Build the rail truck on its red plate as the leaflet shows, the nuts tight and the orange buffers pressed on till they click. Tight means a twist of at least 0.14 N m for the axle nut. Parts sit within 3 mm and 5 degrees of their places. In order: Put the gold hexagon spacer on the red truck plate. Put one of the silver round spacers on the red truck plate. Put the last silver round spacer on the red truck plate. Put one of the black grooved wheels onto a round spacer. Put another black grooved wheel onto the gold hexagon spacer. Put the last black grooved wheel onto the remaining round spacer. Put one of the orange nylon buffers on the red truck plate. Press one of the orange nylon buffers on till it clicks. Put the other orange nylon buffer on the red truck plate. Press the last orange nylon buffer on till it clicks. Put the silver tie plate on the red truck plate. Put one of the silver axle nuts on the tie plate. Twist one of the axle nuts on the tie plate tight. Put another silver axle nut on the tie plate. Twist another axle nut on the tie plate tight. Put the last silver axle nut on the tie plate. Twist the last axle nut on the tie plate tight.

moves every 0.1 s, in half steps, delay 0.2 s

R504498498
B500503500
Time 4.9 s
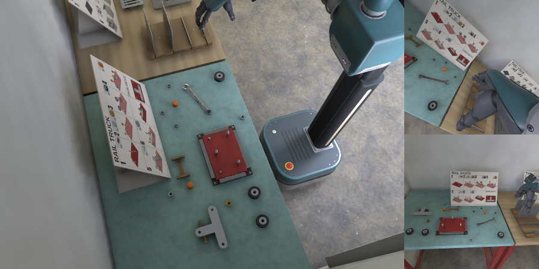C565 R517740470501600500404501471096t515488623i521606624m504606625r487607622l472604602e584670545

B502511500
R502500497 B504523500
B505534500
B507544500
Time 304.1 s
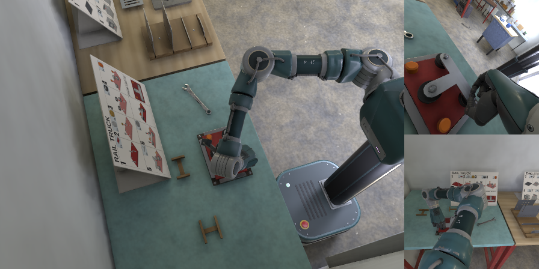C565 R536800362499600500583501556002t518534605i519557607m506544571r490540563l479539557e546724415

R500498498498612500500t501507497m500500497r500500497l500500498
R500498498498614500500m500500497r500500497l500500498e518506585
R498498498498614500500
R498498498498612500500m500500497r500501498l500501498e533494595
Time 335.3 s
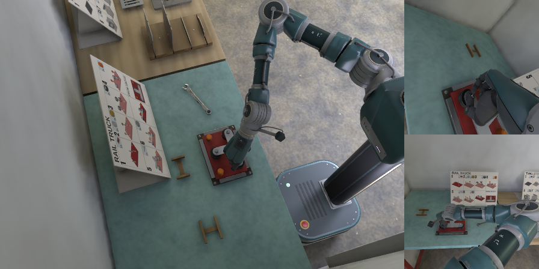C565 R536800362500600500443500418003t518534606i518557608m507545563r490542556l478541551e562722459

R500502502502548500500
R502502502500550500500
R502502502500546500500
R502502502502540500500
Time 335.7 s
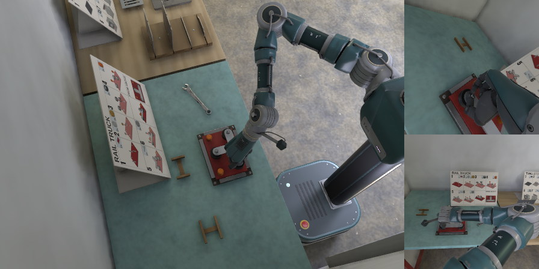C565 R536800363500600500420500440003t518534606i519558608m507545563r490542556l478541551e561727457

R502502502502536500500
R502502502500534500500e487504477
R502502502500534500500
R502502502502536500500
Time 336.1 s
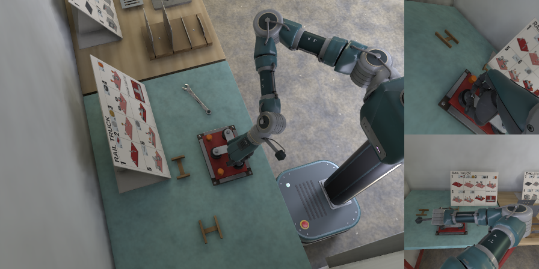C565 R536800363500600500407500464002t518534606i519558608m507545563r490542556l478541551e558729452

R502502502502536500500
R502502502502534500500
R502502502502526500500
R504502502502518500500
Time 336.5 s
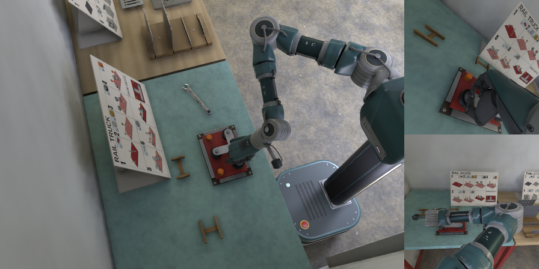C565 R536800363499600500401499489002t517534606i519558608m507545563r490542556l478541551e555731446

R502502502500512498500
R502502502500512498500
R504502502502512500500
R504502502502514500500
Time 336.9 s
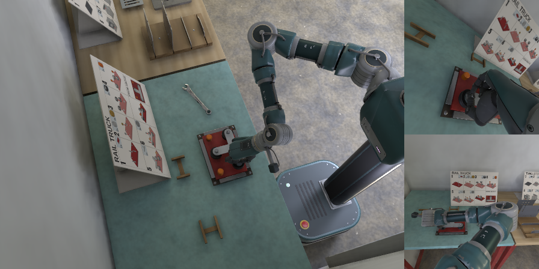C565 R536800363499600500400499500002t517534606i519558608m507545563r490542556l478541551e554733444

R504502502500522498500
R504502502500530498500e491506476
R504502502502534498500
R504502502502536498500
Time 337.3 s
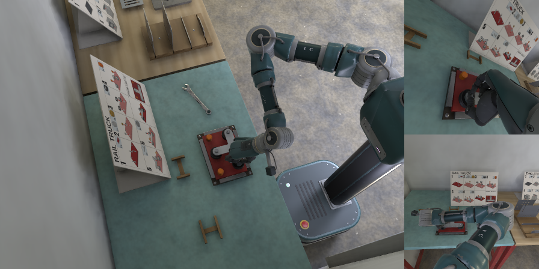C565 R536800363499600500401499515002t517534606i519558608m507545563r490542556l478541551e553734440

R504502504500536500500
R506502504500534500500
R506502504502522498500
hold
